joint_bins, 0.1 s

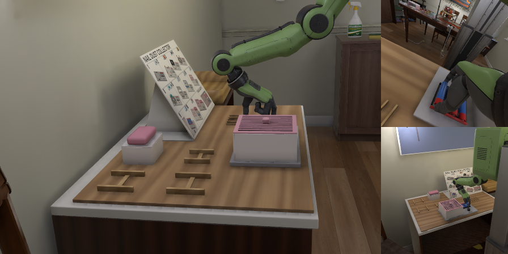R joints 29 2 47 -113 -165, 410 -214 837, -4 -18 -98, -97 22 0, 40, tips 15 8 125, 15 82 125, 7 44 63, -10 42 56. Torso joints 868. Base. Camera 628 1111 1238, 0 -95 -30, -100 2 -6

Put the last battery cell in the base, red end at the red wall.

128 128 127 129 128 66 128 128 128 128 128 128 128 128 128 128 128 128 128 128 128 128
